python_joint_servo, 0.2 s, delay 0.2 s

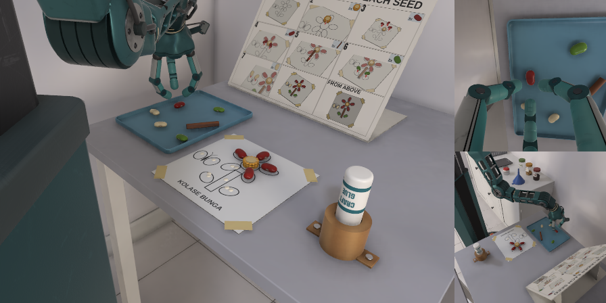R joints 8 17 81 21 -54 147, 572 -32 54, 15 -1 -99, -94 -32 -13, 29, tips 0 -23 152, 20 11 152, -20 11 152. Torso joints 703. Base. Camera -205 -182 366, 85 3 -52, 5 -100 3
arm.servo_j([0.132, 0.292, 1.419, 0.361, -0.949, 2.574])
arm.gripper.move(0.029)
arm.move_thumb(0.000, -0.023, 0.152)
arm.move_index(0.020, 0.011, 0.152)
arm.move_middle(-0.020, 0.011, 0.152)
torso.move(0.703)
base.move(0.000, 0.000, 0.000)

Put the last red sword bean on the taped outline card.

arm.servo_j([0.140, 0.432, 1.132, 0.407, -0.973, 2.483])
arm.gripper.move(0.030)
arm.move_index(0.020, 0.012, 0.152)
